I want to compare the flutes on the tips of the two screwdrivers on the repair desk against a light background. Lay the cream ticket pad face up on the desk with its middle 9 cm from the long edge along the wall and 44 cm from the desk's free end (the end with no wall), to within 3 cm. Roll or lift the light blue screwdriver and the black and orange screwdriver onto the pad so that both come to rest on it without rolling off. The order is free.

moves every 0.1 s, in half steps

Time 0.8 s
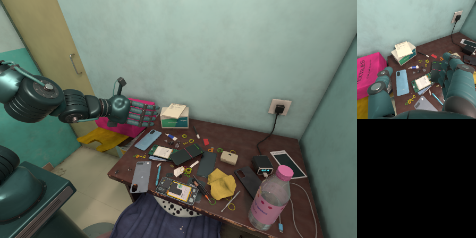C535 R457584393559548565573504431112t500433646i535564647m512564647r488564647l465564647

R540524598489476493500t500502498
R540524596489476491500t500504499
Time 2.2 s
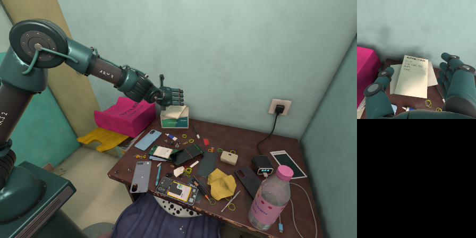C535 R481609454531558576595480476105t500437644i535561647m512561647r488561647l465561647

hold
hold
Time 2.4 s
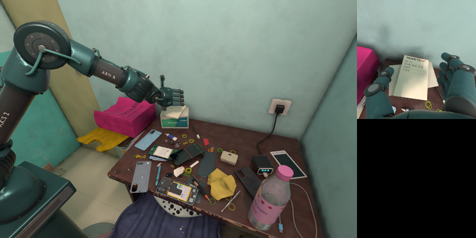C535 R481609454531558576595480476105t500437644i535561647m512561647r488561647l465561647

hold
R500502502
R503516510
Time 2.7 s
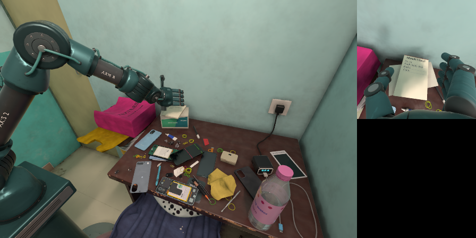C535 R481609454531558576595480476105t500437644i535561647m512561647r488561647l465561647

R506532517
R508540517
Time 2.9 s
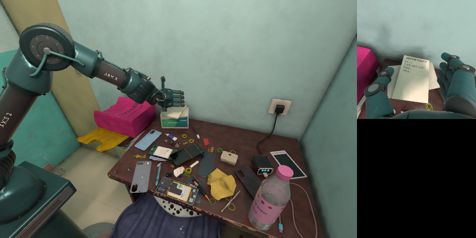C535 R482613456531558576595480476105t500437644i535561647m512561647r488561647l465561647

R506540513
R503536510
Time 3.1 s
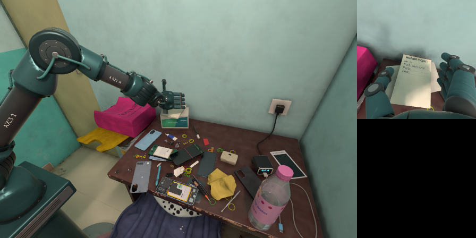C535 R482617458531558576595480476105t500437644i535561647m512561647r488561647l465561647

R503532506
R502524502
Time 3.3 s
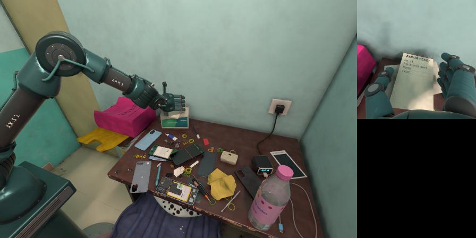C535 R483621458531558576595480476105t500437644i535561647m512561647r488561647l465561647

R500518500
R494510503
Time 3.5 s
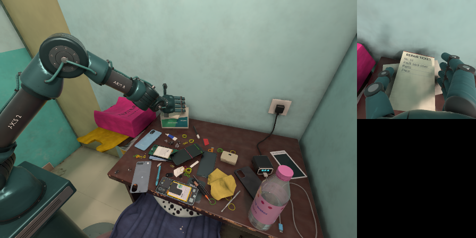C535 R483623458531558576595480476105t500437644i535561647m512561647r488561647l465561647

R489504505
R477500509
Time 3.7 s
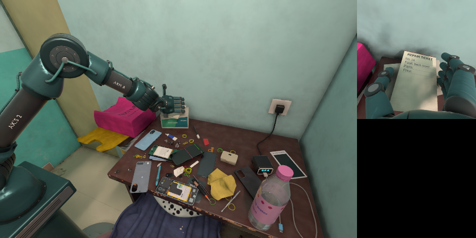C535 R482623459531558576595480476105t500437644i535561647m512561647r488561647l465561647

R469498512
R465498514500498500500
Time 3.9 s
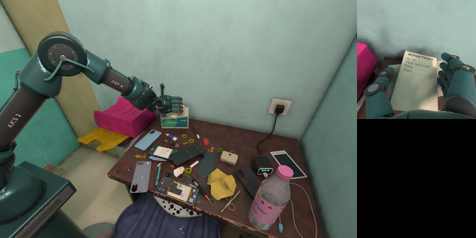C535 R478623460531558576595480476105t500437644i535561647m512561647r488561647l465561647

R469502514
R477506511500500496500
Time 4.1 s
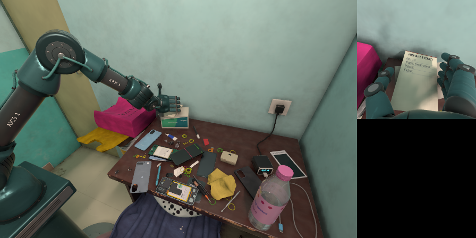C535 R476623461531558576595480477105t500437644i535561647m512561647r488561647l465561647

R485508506497500490500
R492510503495500491500l500499500
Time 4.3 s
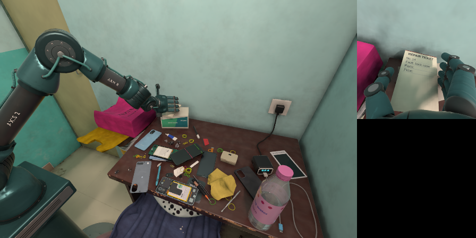C535 R473624462533557575594476477105t500437644i535561647m512561647r488561647l465561647

R498510500497500494500
R500506500
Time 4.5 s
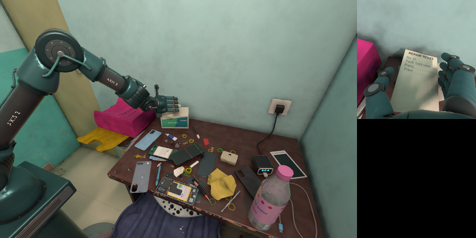C535 R473625462534557575594473477105t500437644i535561647m512561647r488561647l465561647

hold
Rl500498500
hold
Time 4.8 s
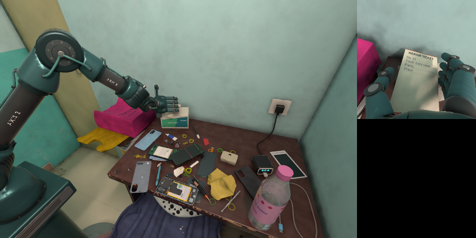C535 R473625463535557575594473477105t500437644i535561647m512561647r488561647l465561646

Rt500502500i500499500m500499500r500499500l500497500
Rt500505500i500495500m500495500r500495500l500494500
Rt500508500i500492500m500492500r500492500l500491501
Rt500511500i500490500m500490500r500490500l500488501
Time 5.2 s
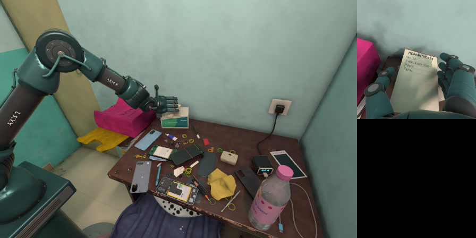C535 R473625462535557575594473478097t500441644i535556647m512556647r488556647l465560646

Ri500489500m500489500r500489500l500486501
Rt500507500i500495500m500495500r500495500
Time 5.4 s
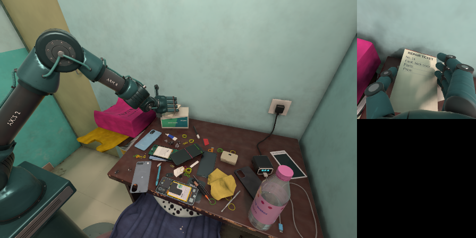C535 R473625462535557574593472477089t500445644i535552647m512552647r488552647l465559646

Rt500506500i500496500m500496500r500496500l500487501
Rt500498501i500499500m500499500r500499500l500496501
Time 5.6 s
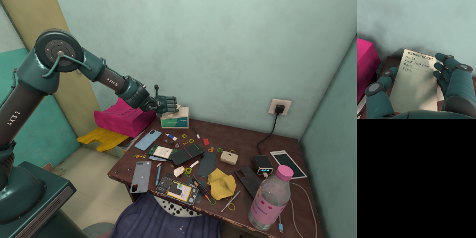C535 R473625462535557574593472477082t500447645i535547647m512547647r488547647l465558646

Rt500507501i500496500m500496500r500496500l500493501
Rt500516500i500493500m500493500r500493500l500489501
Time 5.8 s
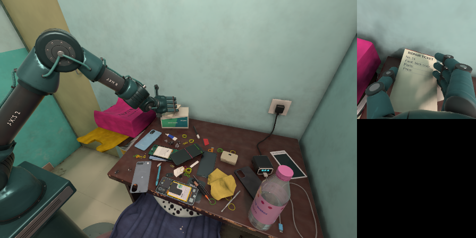C535 R473625462535557574593472478079t500448645i535545647m512545647r488545647l465558646

Rt500519500
R498500500t500521498i500490499m500490499r500490499l500481501
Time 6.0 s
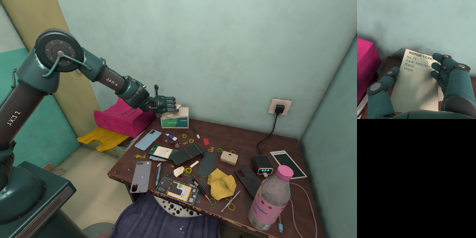C535 R473625462535557574594473478071t500452645i535541647m512541647r488541647l465560646

R500494500i500491499m500491499r500491499l500478501
R500484498t500517498l500477501
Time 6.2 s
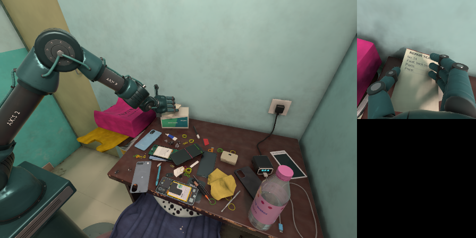C535 R473625462534557574594473478065t500453645i535536646m512536646r488536646l465560646

R499476494t500511499i500498500m500498500r500498500l500481501
R494470485t500506499i500502500m500502500r500502500l500482501
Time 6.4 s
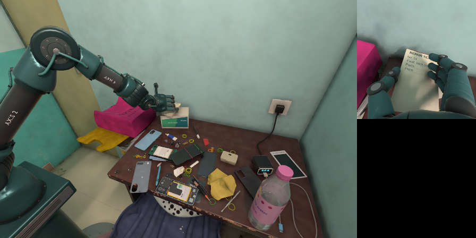C535 R472621461534557575594473477063t500453645i535534646m512534646r488534646l465560646

R491468479t500503499i500504500m500504500r500504500l500484501
R494478487t500502500i500504501m500504501r500504501l500485501
